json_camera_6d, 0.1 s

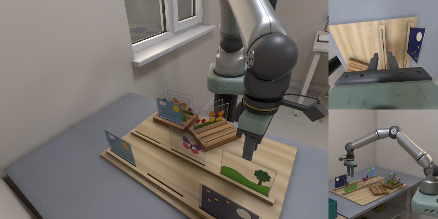R 205 96 443, 9 84 54, -61 47 -63, 28. Base. Camera 493, -9 -83 -54
{"arm": {"position": [0.205, 0.096, 0.443], "rotation": [0.786, 0.276, -0.553, -0.612, 0.474, -0.633], "gripper": 0.028}, "base": [0.000, 0.000, 0.000]}

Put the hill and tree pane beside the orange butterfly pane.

{"arm": {"position": [0.206, 0.112, 0.453], "rotation": [0.786, 0.276, -0.553, -0.612, 0.475, -0.633], "gripper": 0.028}, "base": [0.000, 0.000, 0.000]}
